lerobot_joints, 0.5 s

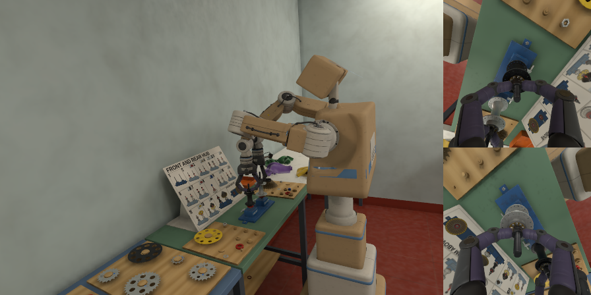R joints 115 -8 -126 83 -53 28 38, 404 -56 942, 0 0 -100, -81 59 0, 13, tips 0 -15 130, 0 15 131. L joints 106 -1 -112 82 -70 17 22, 405 74 934, 1 0 -100, 88 48 0, 13, tips 0 15 130, 0 -15 131. Torso joints 519. Base. Camera -199 1174 1426, 54 -81 -20, -84 -53 -11
{"right_j1.pos": 115.1, "right_j2.pos": -7.8, "right_j3.pos": -126.4, "right_j4.pos": 83.1, "right_j5.pos": -53.0, "right_j6.pos": 28.1, "right_j7.pos": 38.3, "right_grip.pos": 10, "right_thumb_x.pos": 0.0, "right_thumb_y.pos": -14.6, "right_thumb_z.pos": 130.2, "right_index_x.pos": 0.0, "right_index_y.pos": 14.6, "right_index_z.pos": 130.8, "left_j1.pos": 105.6, "left_j2.pos": -0.8, "left_j3.pos": -112.1, "left_j4.pos": 82.1, "left_j5.pos": -69.7, "left_j6.pos": 16.9, "left_j7.pos": 22.0, "left_grip.pos": 10, "left_thumb_x.pos": 0.0, "left_thumb_y.pos": 14.6, "left_thumb_z.pos": 130.2, "left_index_x.pos": 0.0, "left_index_y.pos": -14.9, "left_index_z.pos": 130.8, "t1.pos": 518.6, "forward.pos": 0.0, "left.pos": 0.0, "turn_left.pos": 0.0}

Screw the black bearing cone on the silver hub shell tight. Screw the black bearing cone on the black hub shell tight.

{"right_j1.pos": 114.5, "right_j2.pos": -7.6, "right_j3.pos": -125.6, "right_j4.pos": 82.7, "right_j5.pos": -54.2, "right_j6.pos": 27.7, "right_j7.pos": 40.3, "right_grip.pos": 0, "right_thumb_x.pos": 0.0, "right_thumb_y.pos": -5.5, "right_thumb_z.pos": 123.9, "right_index_x.pos": 0.0, "right_index_y.pos": -1.3, "right_index_z.pos": 121.2, "left_j1.pos": 105.8, "left_j2.pos": -0.9, "left_j3.pos": -112.8, "left_j4.pos": 81.9, "left_j5.pos": -69.0, "left_j6.pos": 17.5, "left_j7.pos": 19.3, "left_grip.pos": 0, "left_thumb_x.pos": 0.0, "left_thumb_y.pos": 6.2, "left_thumb_z.pos": 124.7, "left_index_x.pos": 0.0, "left_index_y.pos": 1.1, "left_index_z.pos": 121.6, "t1.pos": 518.7, "forward.pos": 0.0, "left.pos": 0.0, "turn_left.pos": 0.0}
